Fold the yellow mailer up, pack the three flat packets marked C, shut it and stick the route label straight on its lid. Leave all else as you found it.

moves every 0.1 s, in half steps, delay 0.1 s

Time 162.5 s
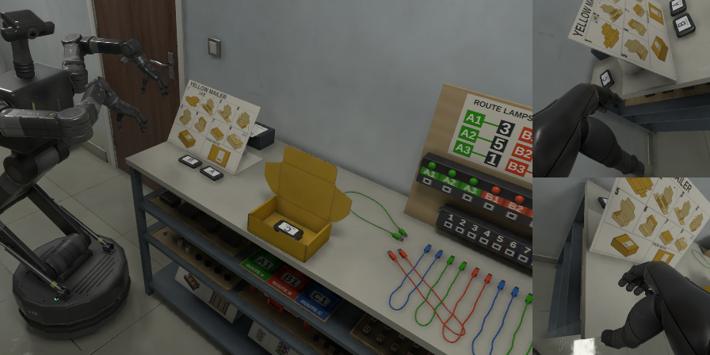C532 R371705652501600500593499537071t515504624i521589625m504590625r488590622l473592608e355658561 L379694726500600500403500524093t515507624i521399626m504399625r487399621l472399604e282652754

B490514495
B492511496
B495507498
hold
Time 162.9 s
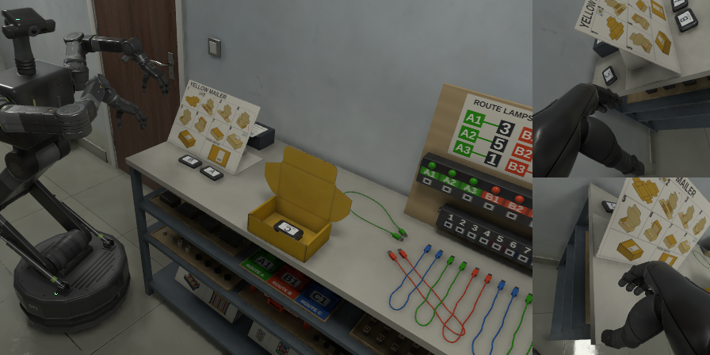C532 R369705658501600500594499535071t515504624i521589625m504590625r488590622l473592608e351658569 L378694732500600499403500525093t515507624i521399626m504399625r487399621l472399604e282652763

hold
hold
Li500499500
Lt500505499i500493497m500497499r501499500
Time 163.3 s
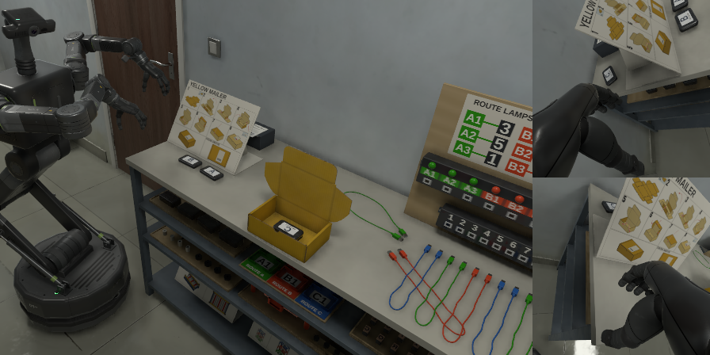C532 R369705658501600500594499535071t515504624i521589625m504590625r488590622l473592608e351658569 L378694731500600500403500525093t515507624i521399626m504399625r487399621l472399604e282652763

Lt498515494i499486493m500488495r500492497l500497498
Lt500523487i499478487m500479489r500482492l499490494
Lt502522485i500480486m500478487r500479489l498482487
Lt499514488i500487489m500487491r500481487l498481484
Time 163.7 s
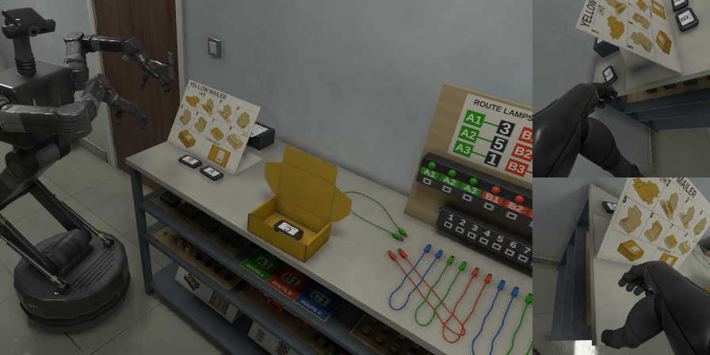C532 R369705658501600500593499535071t515504624i521589625m504590625r488590622l473592608e351658569 L378694732500600499403500525096t515530613i521377613m504378615r487382614l471390599e282653763

Lt500506493i500493494m500491493
Lr500493494
Ll499496495
L512502502i500501500m500501500r500500501l499498497
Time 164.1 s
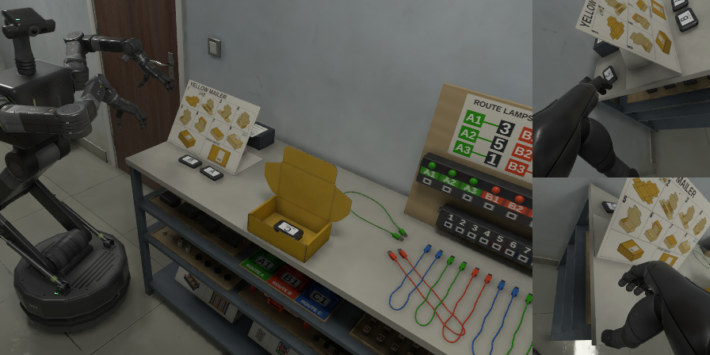C532 R369705658501600500593499535071t515504624i521589625m504590625r488590622l473592608e351658569 L378694732500600500403500525096t515536606i521370607m504370609r487370605l470378588e282653763

L547510516498504500500t500497503i500503502m500502501
L579518531498510502500i500503503m500503503r500503503l500500499
L596524538498510502500i500501501m500500501r500503502l500499499
L600526538498510502500t500501499i500501500r500502501l501500500
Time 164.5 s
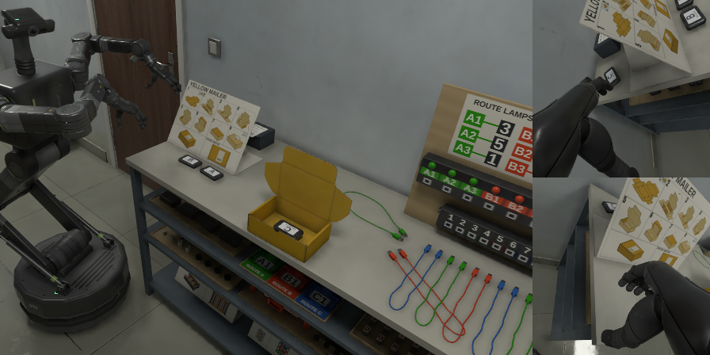C532 R369705658501600500594499535071t515504624i521589625m504590625r488590622l473592608e351658569 L392697738499600498405499530096t515534609i521373610m504372610r487372607l471379589e295654766

L595524536498510500500t500498503i500501501m500501501r500503502
L595522534498510500500t500496502i500503502m500503501r500504503l501502502
L591522529498510500500t500498502i500502502m500504503r500502502
L589522519498508498500t500497503i500504504m500505504r500503502l500502502
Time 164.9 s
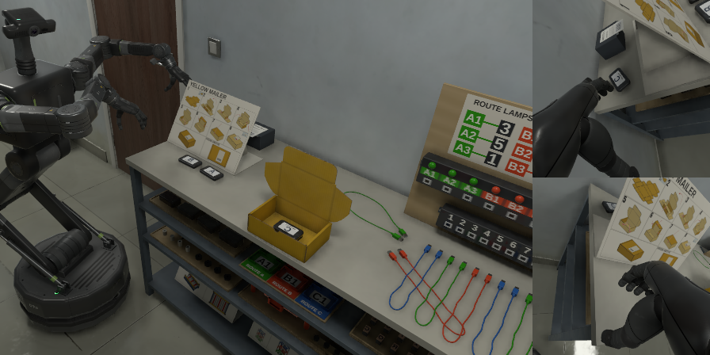C532 R369705658501600500593499535071t515504624i521589625m504590625r488590622l473592608e351658569 L411702745497600496407499537096t515531611i521376611m504374612r487376610l471380590e314658767

L582520507498506498500r500502502l500501501
L578520495498506500500t500497502i500503503m500503503r500502502l500501501
L571518483498504500500t500499500i500503501m500501500
L567518477498504500500t500502499m500500501l500499500
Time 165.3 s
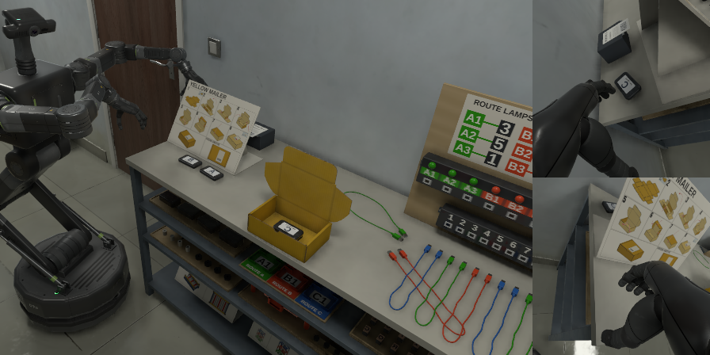C532 R369705658501600500594499535071t515504624i521589625m504590625r488590622l473592608e351658569 L427707745497600493409500541096t515528613i521379615m504378615r487378612l471382591e331661765

L567518473498504498500t500499501i500501501r500501501l500501501
L567518473498504498500t500496502i500504502m500502501r500502501l501502502
L567518473t500498501i500501501m500502502
L567518473498504500500t500498501i500501501m500502501r500502501l500501501
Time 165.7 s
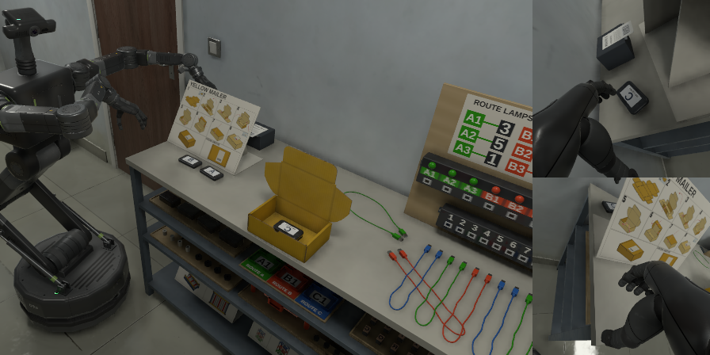C532 R369705658501600500594499535071t515504624i521589625m504590625r488590622l473592608e351658569 L439711741497600492410500543096t516526615i521382616m504379616r487379613l472384593e341664761

L567518473498504500500t500493503i500504502m500504501r500501501
L559514478t500499501i501500500m500501501
L534506487500502498500
Li500497499m500499500
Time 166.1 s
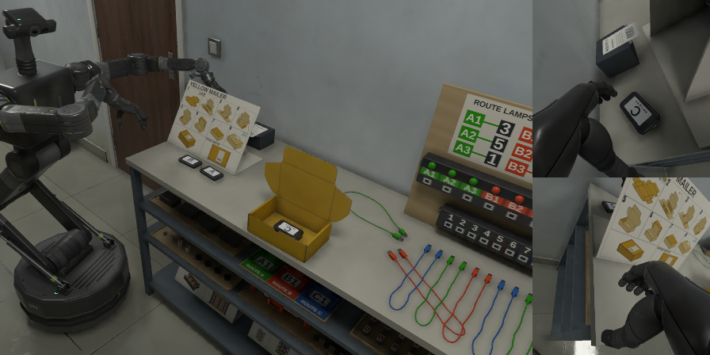C532 R370705658501600500594499535071t515504624i521589625m504590625r488590622l473592608e351658569 L453715736496599490411501545096t515524616i521383617m504381618r488381614l472384594e357669751

L496496498
hold
hold
hold
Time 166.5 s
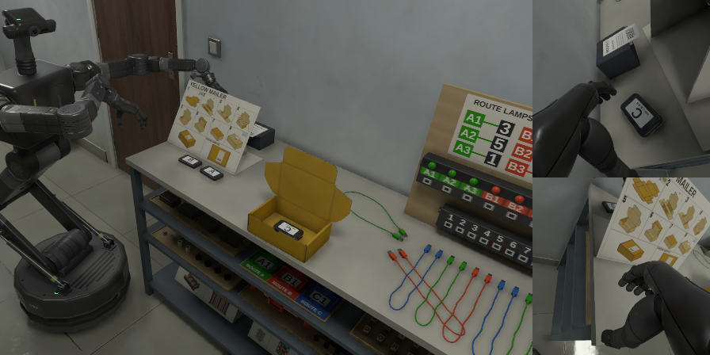C532 R369705658501600500593499536071t515504624i521589625m504590625r488590622l473592608e351658569 L453715736496599490411501546096t515525616i521381616m504381618r488381614l472384594e357669751

hold
L496496500
hold
hold
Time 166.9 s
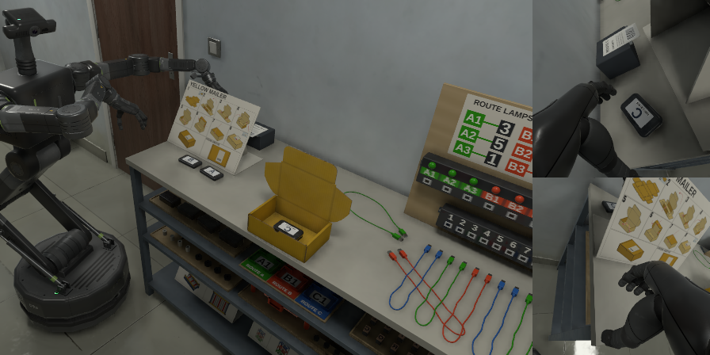C532 R369705658501600500593499535071t515504624i521589625m504590625r488590622l473592608e351658569 L453715736496599490411501546096t515525616i521381616m504381618r488381614l472384594e357669751

hold
L513516479500494500500t500499501i500501501m500501501r500501501e514500489
L528536459502488500500t500498501i500502501m500502501r500502501l500501501e521504481
L534548451502486500500t500496502i500504502r500502501
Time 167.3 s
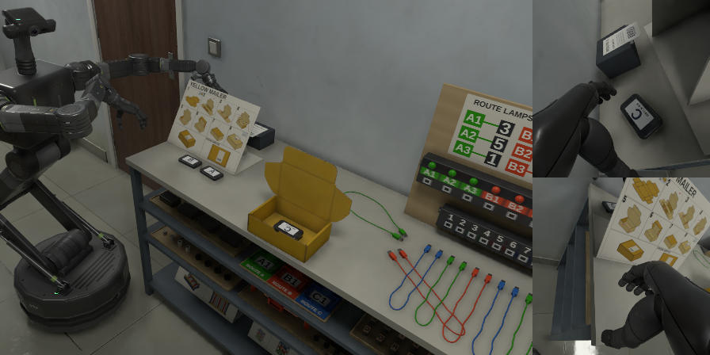C532 R369705658501600500594499535071t515504624i521589625m504590625r488590622l473592608e351658569 L456719732497599490409501542096t515524617i521382617m504382618r488382615l472385594e359669750

L528548459502488498500t500499501i500501501m500501501l500501501
L519544471500490498500t500498501i500502501m500501500
L509542480t500501499i500500499
L503540486t500501499
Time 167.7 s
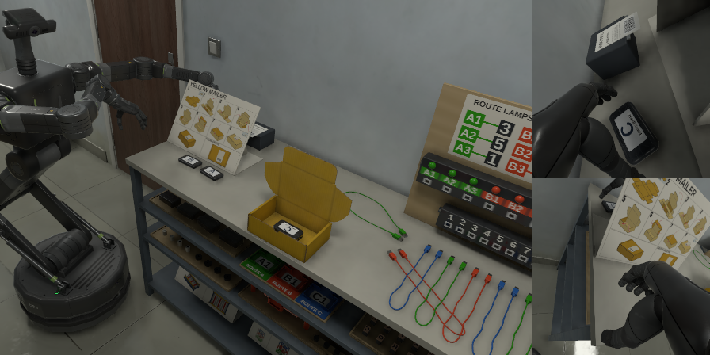C532 R370705658501600500593499535071t515504624i521589625m504590625r488590622l473592608e351658569 L460728726498600491407501536096t515522618i521385618m504383619r488383615l472385595e362672747

L502536490502500500500
L500520496i500499500
L498506496
hold
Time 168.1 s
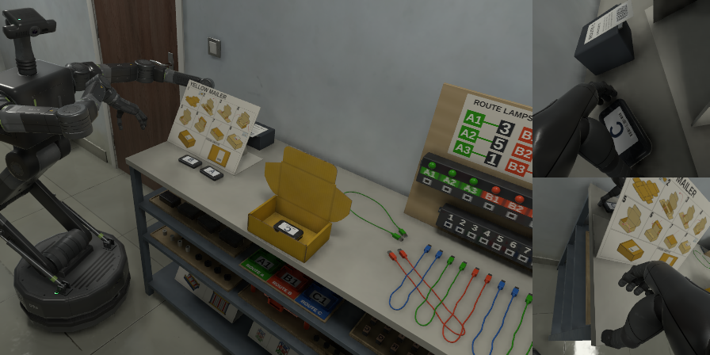C532 R370705658501600500593499535071t515504624i521589625m504590625r488590622l473592608e351658569 L461734725497600492407501536096t515523617i521383617m504384619r488383615l472385595e364674745

L496496498t500498501i500502501m500501501r500502502l500503502
Lt500492505i500507505m500507505r500508505l500508506
Lt500489506i500511506m500511506r500512506l500511507
Lt500491505i500512506m500512505r500512504l500510507
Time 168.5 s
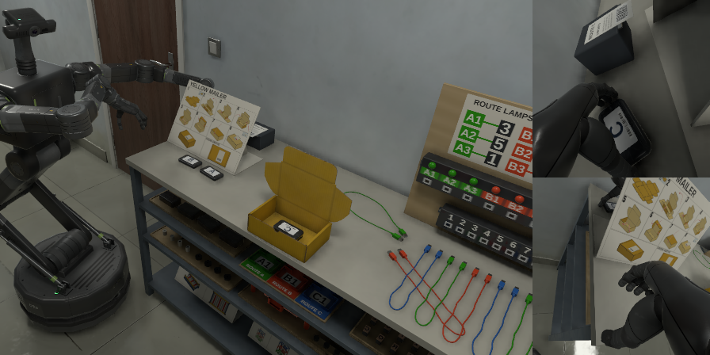C532 R369705658501600500593499535071t515504624i521589625m504590625r488590622l473592608e351658569 L461734725498600491407501536096t515516621i521390622m504386622r488390620l472393600e364674745

Lt500491503i500513503m500514503r500511502l500509505
Lt500489502i500510502m500513502
L496504500500500502500t500498501i500501501r500506500l500504502
Lr500503500l500501501
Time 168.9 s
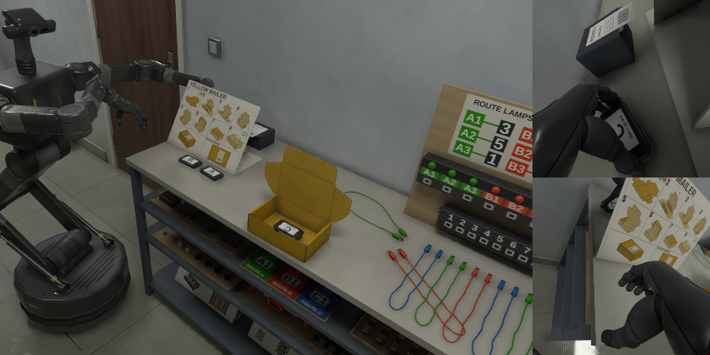C532 R369705658501600500594499535071t515504624i521589625m504590625r488590622l473592608e351658569 L462733725499600491407502536096t515511623i521397625m504395624r488401622l472402606e364674745

L494504500m500508501r499500500
Lr500499500
Lt500499500m500508501
Lt500492502i500506501m500504501r500501500
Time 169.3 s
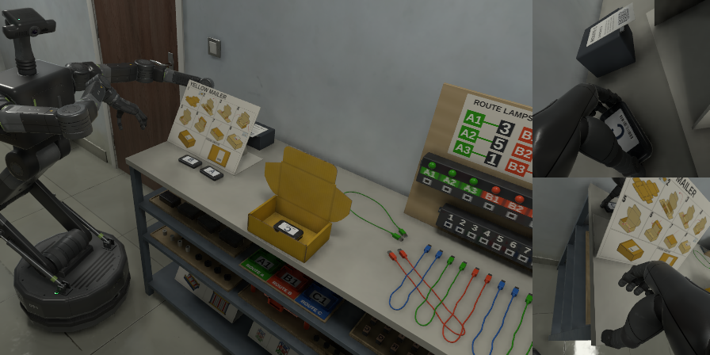C532 R369705658501600500594499535071t515504624i521589625m504590625r488590622l473592608e351658569 L462733725499600491407502536096t515512623i521397625m504397624r487401621l472403606e364674745

Lt500482504i500511503m500506502r500503501
Lt500473505i500514503m500509502r500504501
L494502500m500510501
L494488502t500474503i499518502m500512500l500502501
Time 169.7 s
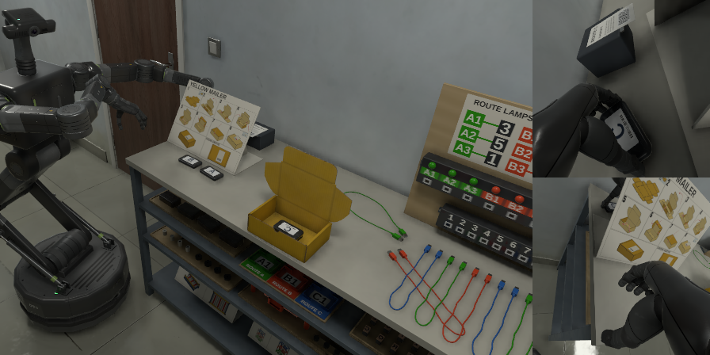C532 R369705658501600500593499535071t515504624i521589625m504590625r488590622l473592608e351658569 L461733725499600491407502536096t515509624i521398625m504398625r487401622l472403606e364674745

L492472506m500511500
L489452514t500474504m500509501
L479444525500502500500
L465446535500504500500
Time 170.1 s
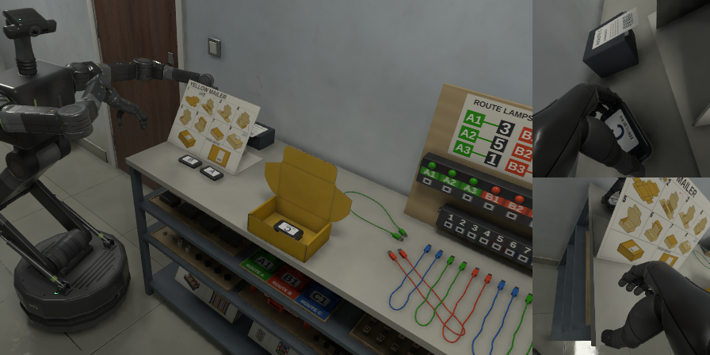C532 R370705658501600500593499535071t515504624i521589625m504590625r488590622l473592608e351658569 L459726728498600491407501536095t515510624i521400625m504401625r487402622l472405607e361672748

L456456542500506500500
L454464546500508500500
L456468544500510500500t501487500i500506500m500505500r500501500l500498499
L469478529t500493499i500503499r500501500
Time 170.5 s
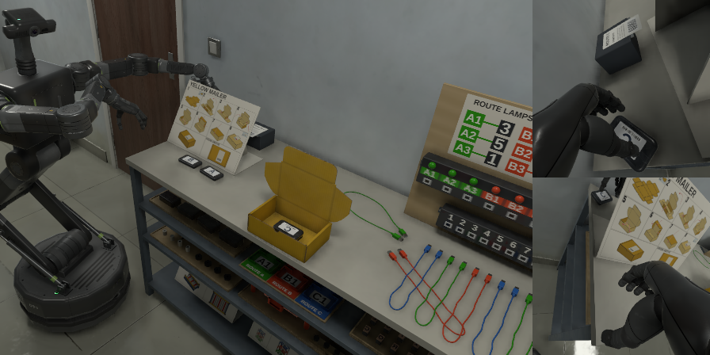C532 R369705658501600500593499535071t515504624i521589625m504590625r488590622l473592608e351658569 L451718737498600491409501541055t516483628i520416627m504409626r487405622l472404607e354669754

Lt499520496i501488498m500495499r500498499
Lr500498499
hold
hold
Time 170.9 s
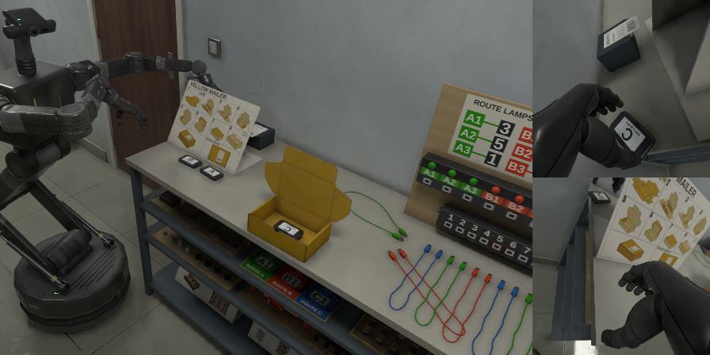C532 R369705658501600500594499535071t515504624i521589625m504590625r488590622l473592608e351658569 L449717738497600491409501542079t515499625i521405626m504405625r487403621l473404607e352668755

Lt501503500i500497500m500499500
Lt501505500i500495500m500496501r500498500l500498499
Lt500507499i500492499m500493500r500495500l500496498
Lt500507499i500496500m500492500r500494500l499493497
Lt500505499i500496499m500494500r500495500l499494497
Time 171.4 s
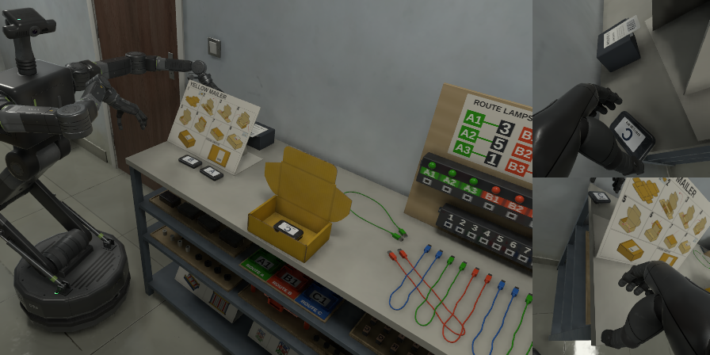C532 R369705658501600500594499535071t515504624i521589625m504590625r488590622l473592608e351658569 L449717738497600491409501542093t515507624i521398625m504400625r487401621l473404606e352668755

Lr500495500l499494497
hold
hold
L500502504502508490500t500498501i500499500m500502500r500502500l500501501
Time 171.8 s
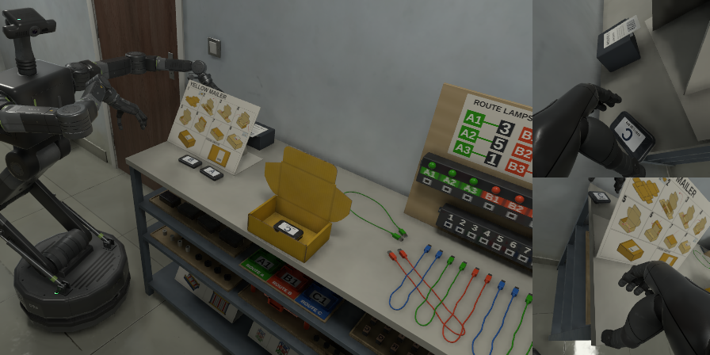C532 R369705658501600500593499535071t515504624i521589625m504590625r488590622l473592608e351658569 L449717738497600491409501542096t515512623i521397625m504394625r487394621l472396603e352668755

L504508510501516482500t500496502i500502501r500503500
L507512516503520478500t500494502i500501500m500499500r500504500l500503501
L507512516503520478500t500488502i500504501m500501500r500504500l500503502
L507512514503520478500t500497501i500502500m500504500r500504500l500501501
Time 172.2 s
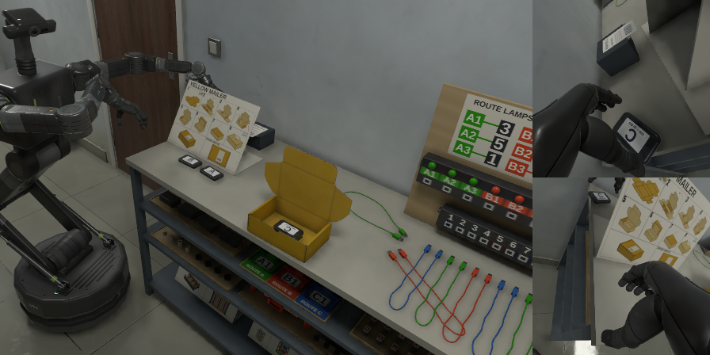C532 R369705658501600500593499535071t515504624i521589625m504590625r488590622l473592608e351658569 L451720741508599493415511552094t515507625i521400626m504395626r487398621l472399604e351669756

L506512512501520478500t500499499i500499499r500505500
L506514512501518480500m500505500l500502501
L504516512503516480500t500499499i500499498m500505500r500504500l500504502
L504518508501512486500t500498500i500501498m500505500l500504502
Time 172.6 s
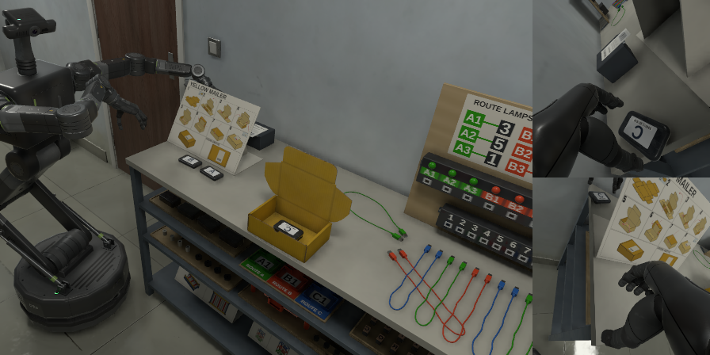C532 R369705658501600500593499535071t515504624i521589625m504590625r488590622l473592608e351658569 L453723743520598492424521562085t515503625i521405627m504400625r487403621l472400605e351671755

L500524506502508490500t500495500i500504498m500505500r500504500l500504502
L500528500500506496500t500496500i500501499m500505500
L498528496t500496500i500501500m500501500
L497516484t500488501i500506501m500504500
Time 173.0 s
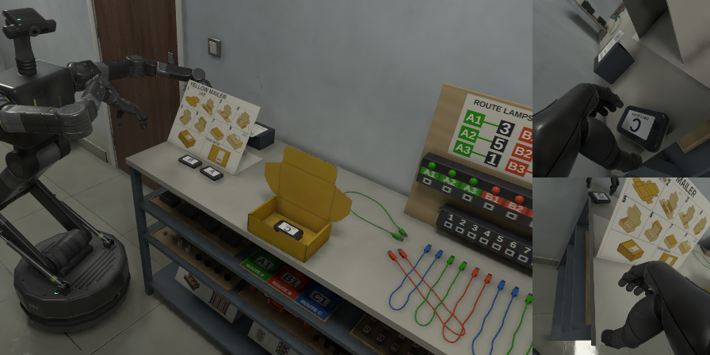C532 R369705658501600500593499535071t515504624i521589625m504590625r488590622l473592608e351658569 L454728745527596491430526567077t515499625i521407625m504406625r487407621l472406607e352673755

L493504474500502502500t499500500i500501500m500501500
L493496468498502502500
L493494466498504502500t500506499
L493496468498504502500
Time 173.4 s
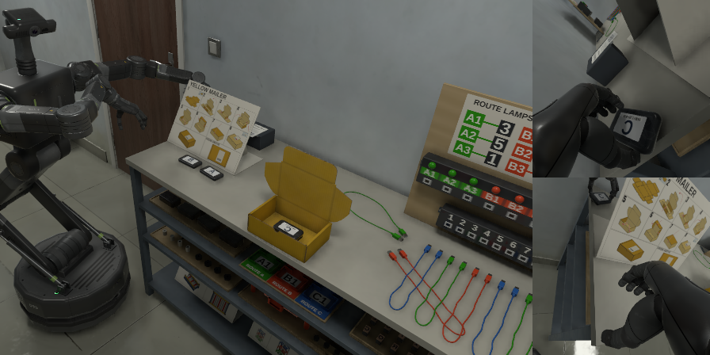C532 R369705658501600500593499535071t515504624i521589625m504590625r488590622l473592608e351658569 L454730741526596490431526568072t515496625i521409625m504408625r487407621l472406607e352674755

L495496468498504502500
L497498468498504502500
L501498466496504504500
L503498464496506504500t502497501
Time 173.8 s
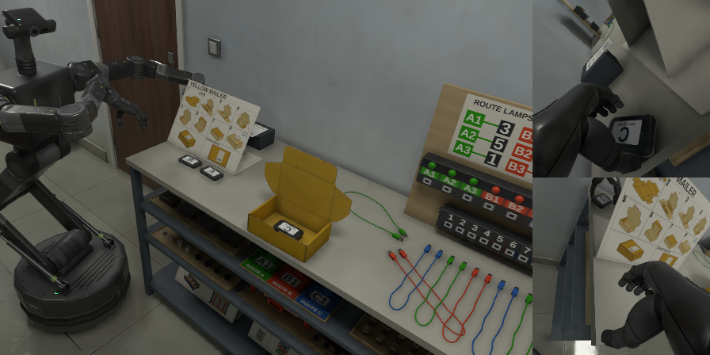C532 R369705658501600500593499535071t515504624i521589625m504590625r488590622l473592608e351658569 L453730734524596488432525569079t513502624i521408625m504408625r487407621l472406607e352674754

L505500464496508504500t502495501
L505500466498508504500t502496501
L505500470498506504500
L501500480t502497500
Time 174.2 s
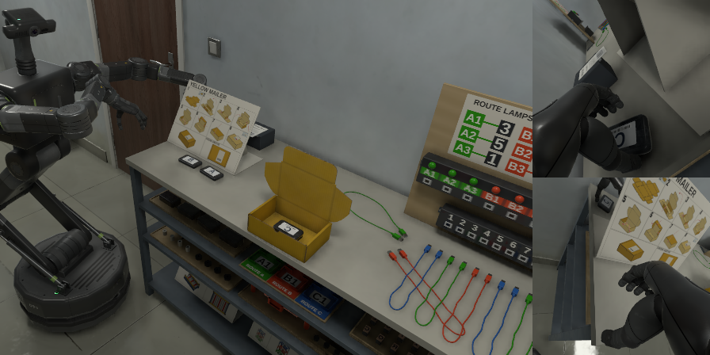C532 R369705658501600500593499535071t515504624i521589625m504590625r488590622l473592608e351658569 L454730727520597485435524572075t514498625i521408625m504408625r487407621l472406607e356675752

L500498490
Lt502498500
L498498498
hold
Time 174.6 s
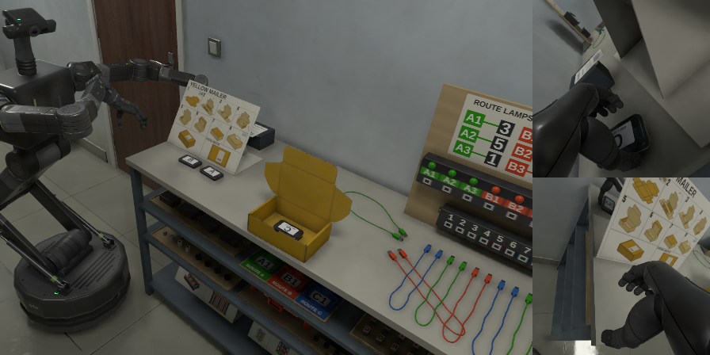C532 R369705658501600500593499535071t515504624i521589625m504590625r488590622l473592608e351658569 L454730725519597485436524573074t515497624i521408625m504408625r487407621l472406607e356676751

L500502504504502506500
L507506514513506516500t501500500
L513512516519506523500
L517516513521506523500t499503500e562496444
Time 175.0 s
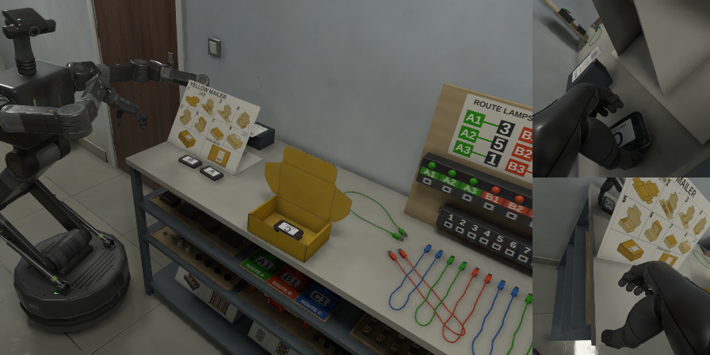C532 R369705658501600500594499535071t515504624i521589625m504590625r488590622l473592608e351658569 L455731727514598488436518575072t517495625i521408625m504408625r487407621l472406608e359676749

L512516508519506517500t498503500
L506512506510504510500t495503500
Lt494503499
Lt495498500i500503500m500503500r500503500l500503501
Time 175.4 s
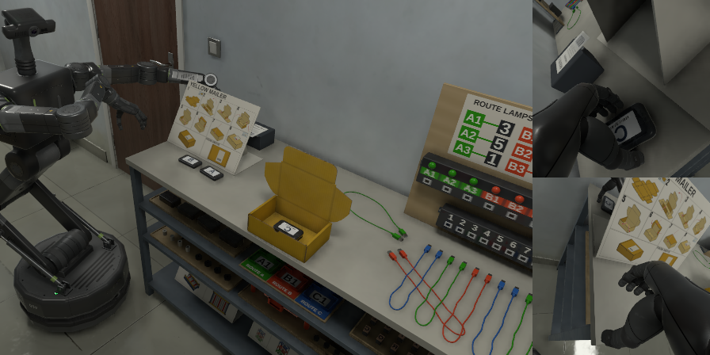C532 R369705658501600500594499535071t515504624i521589625m504590625r488590622l473592608e351658569 L457733729500600499437501578074t519498625i521408625m505408625r487407621l472406608e369675739

Lt497492500i500509500m499509500r500509500l500508502
Lt498487500i500512500m499512500r500512500l500510501
Li500512500m500512500r500512500l500513500
L498504500500500498500t498488500i500510500m500512500r500511500l500510500
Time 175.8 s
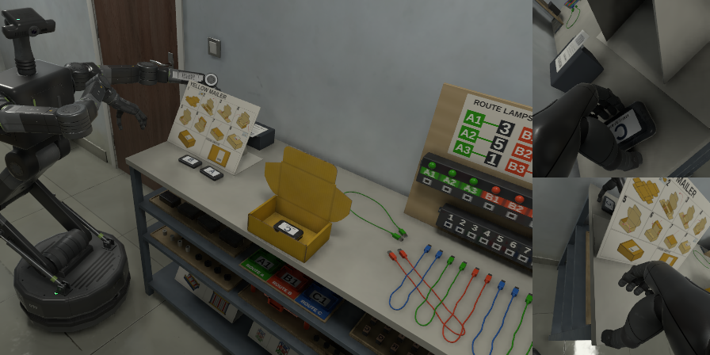C532 R369705658501600500593499536071t515504624i521589625m504590625r488590622l473592608e351658569 L457733729500600499437501578062t517494624i521419625m504416625r487418621l472416609e369675740

Lt498488500i500505500m500505500r500505500l500505500
Lt499500500i500499500m500505500r500499500l500502500
Lt499494500i500503500m500501500r500501500l500502500
Lt499484499i500508499m500503499
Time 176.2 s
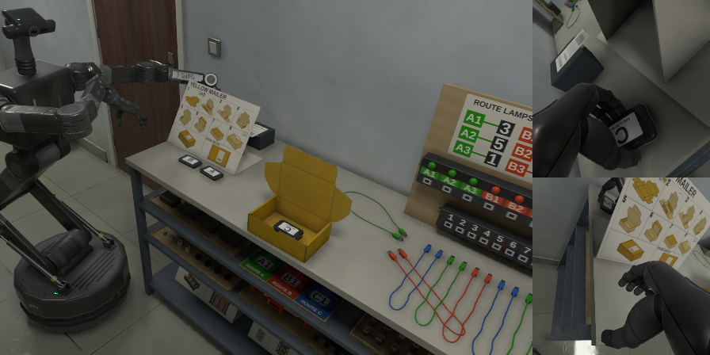C532 R369705658501600500593499535071t515504624i521589625m504590625r488590622l473592608e351658569 L457733729501600499437501578055t516493624i521423625m504423625r487423622l472424609e369675740

L498506498t500474497i500512498m500505499r500503500
L498502498t500472497i500512498r500503499
L498488498t500471496i500514498m500507499r500504499l500502500
L500470498m500508498l500503500
L500442498t500473496i499515497
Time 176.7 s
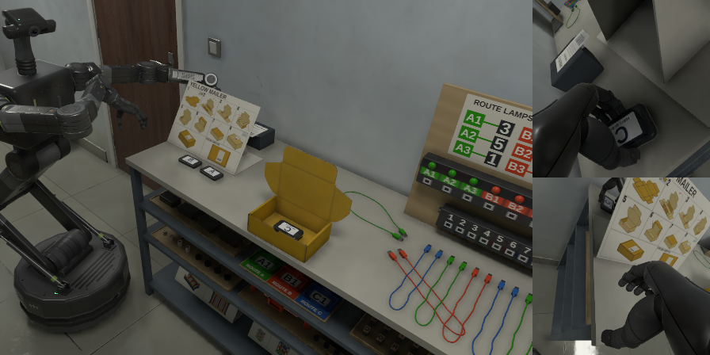C532 R370705658501600500593499535071t515504624i521589625m504590625r488590622l473592608e351658569 L457732729500600499437501578052t516491625i521424626m504423625r487424621l472427609e368675740

L496428496
L494446498
L496476498
hold
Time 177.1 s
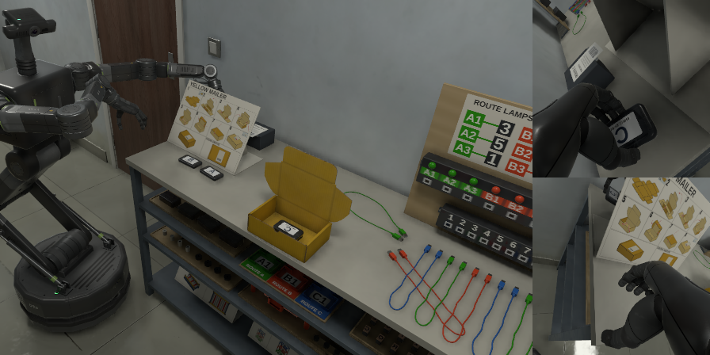C532 R369705658501600500594499535071t515504624i521589625m504590625r488590622l473592608e351658569 L457721729501600499437501578052t516491625i520424625m504423625r487424621l472428609e367671742

hold
hold
L463484521500492500500
L430474545500486500500
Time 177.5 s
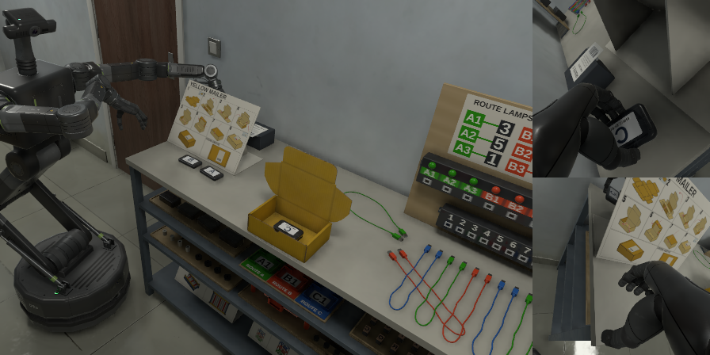C532 R370705658501600500594499535071t515504624i521589625m504590625r488590622l473592608e351658569 L455721730501600499436501577052t516491625i520424625m504423625r487424621l472428609e365671744

L410468559500482500500
L410468553500482500500
L412470541500482500500
L411468529500484500500
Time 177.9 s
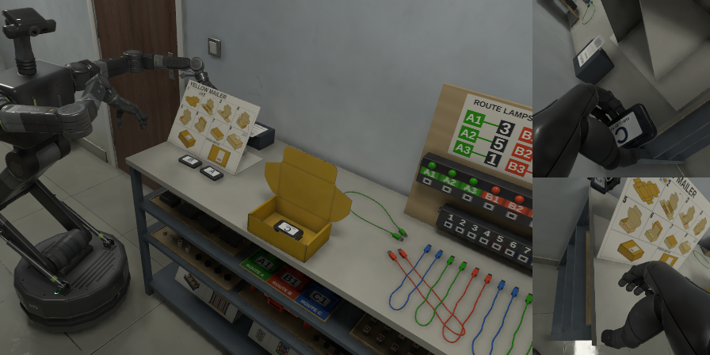C532 R369705658501600500593499536071t515504624i521589625m504590625r488590622l473592608e351658569 L440716741501600500428501569052t516491625i520424625m504423625r487424621l472428609e349667757

L408468511498484502500
L406466496498484502500e401474532
L405466480500482502500e403478524
L411466465500482500500
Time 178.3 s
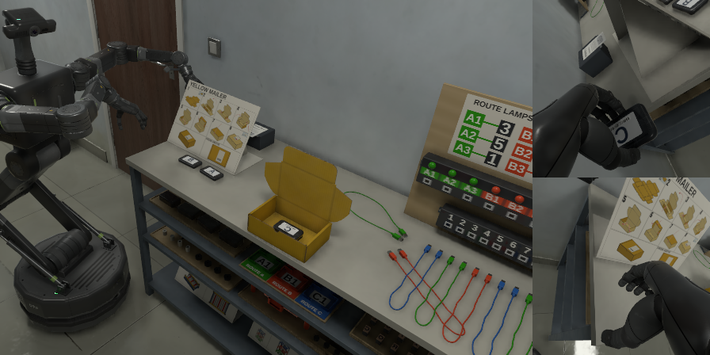C532 R369705658501600500593499535071t515504624i521589625m504590625r488590622l473592608e351658569 L419709742501600499419501559052t516491625i520424625m504423625r487424621l472428609e323660766

L418470449500484500500
L424470437498484500500
L431472427498484502500
L437472420500484502500
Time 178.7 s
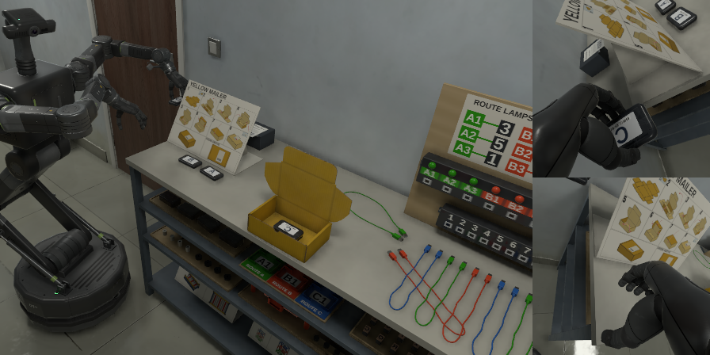C532 R369705658501600500593499535071t515504624i521589625m504590625r488590622l473592608e351659569 L403703730502600499413502548052t516491625i520424625m504423625r487424621l472428609e308655767

L441472416500484502500e470488499
L441474416500484502500e478492499
L441474416498482500500e484496499
L445476422498484500500e494494498
